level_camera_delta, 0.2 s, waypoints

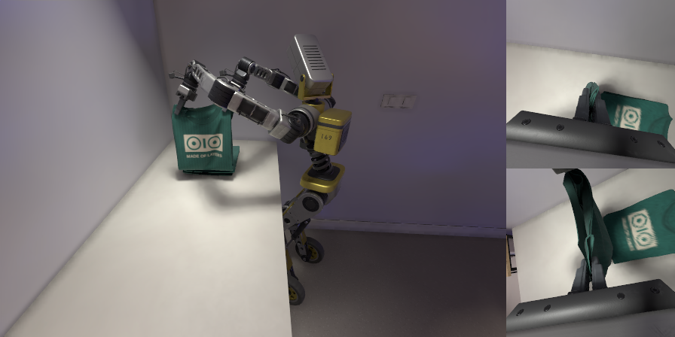R -122 320 1088, -47 86 -20, 5 25 97, 7. L -339 337 1090, -47 86 -20, 4 25 97, 7. Base. Camera 685, 1 50 87, 100 -2 0

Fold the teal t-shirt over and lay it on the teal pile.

R501505499500500500499 L500505499499500500498
